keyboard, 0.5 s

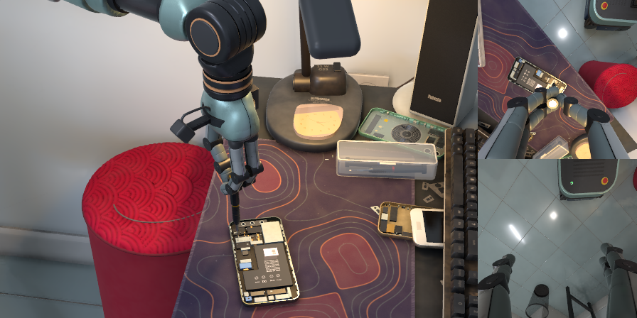R -697 761 355, 0 100 0, 81 0 58, 126, tips 0 -75 146, 12 74 147, -12 74 147. L -21 703 791, 0 100 0, -59 0 81, 0, tips 0 6 145, 12 -6 146, -12 -4 146. Camera 826, -1 65 76, 100 1 0

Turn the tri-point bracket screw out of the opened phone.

L> d7 w4 e60
